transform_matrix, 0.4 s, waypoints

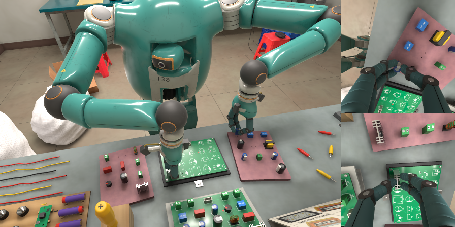R 467 -81 54, -7 -2 -100, -100 -1 7, 6, tips 0 -12 145, 12 11 147, -12 11 147. L 359 187 54, 0 0 -100, 95 30 0, 4, tips 0 12 145, 12 -9 146, -12 -9 147. Base. Camera 808 -127 594, -73 11 -67, 19 98 -4
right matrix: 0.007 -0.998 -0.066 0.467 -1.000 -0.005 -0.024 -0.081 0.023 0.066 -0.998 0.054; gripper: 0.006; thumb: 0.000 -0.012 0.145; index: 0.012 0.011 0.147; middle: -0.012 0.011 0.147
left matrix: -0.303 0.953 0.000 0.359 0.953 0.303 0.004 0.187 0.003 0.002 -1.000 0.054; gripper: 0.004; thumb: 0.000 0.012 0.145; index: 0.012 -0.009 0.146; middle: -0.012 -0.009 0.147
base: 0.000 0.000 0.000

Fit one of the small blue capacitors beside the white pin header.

right matrix: 0.007 -0.998 -0.068 0.466 -1.000 -0.005 -0.024 -0.082 0.024 0.068 -0.997 0.058; gripper: 0.014; thumb: 0.000 -0.016 0.145; index: 0.012 0.015 0.147; middle: -0.012 0.015 0.147
left matrix: 0.078 0.997 0.004 0.364 0.997 -0.078 0.008 0.162 0.008 0.004 -1.000 0.063; gripper: 0.000; thumb: 0.000 0.002 0.140; index: 0.012 -0.001 0.142; middle: -0.012 0.000 0.143
